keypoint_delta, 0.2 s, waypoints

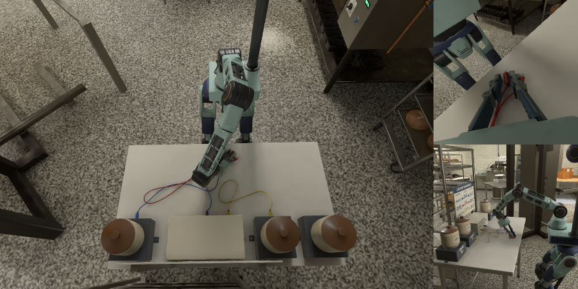R 52 1070 482, 45 62 65, 82 0 -57, 22. Base. Camera 1092, -1 89 45, 100 2 0

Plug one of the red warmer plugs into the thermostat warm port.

R500503500500500500500500500 B500500500
